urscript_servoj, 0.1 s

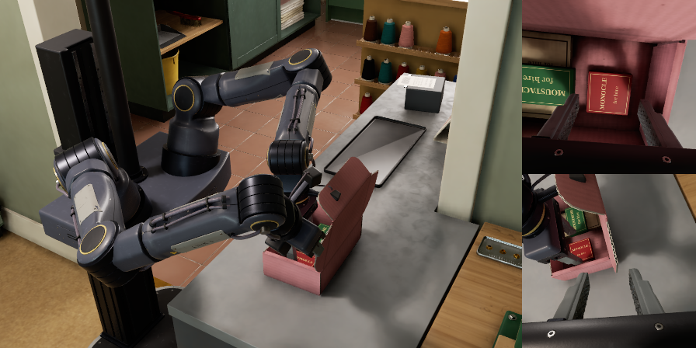R joints 33 75 105 57 -69 102 -48, 598 -173 195, -1 61 -79, 98 -15 -12, 45. L joints -1 69 55 79 -73 80 72, 515 -48 57, 11 1 -99, 4 -100 -1, 67. Torso joints 517. Base. Camera 1002 -901 888, -47 69 -55, 84 54 -4
servoj([0.5725, 1.3163, 1.8289, 0.9978, -1.2085, 1.7738, -0.8334]) # right
rq_move(152) # right
servoj([-0.0197, 1.1966, 0.9632, 1.3829, -1.2805, 1.3926, 1.2519]) # left
rq_move(100) # left
set_torso([0.517])
set_base([0.000, 0.000, 0.0000])

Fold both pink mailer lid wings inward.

servoj([0.5723, 1.3162, 1.8287, 0.9987, -1.2087, 1.7734, -0.8324]) # right
servoj([0.0397, 1.1029, 1.0533, 1.4648, -1.2564, 1.4094, 1.1540]) # left
rq_move(151) # left
set_base([0.000, 0.000, -0.0002])
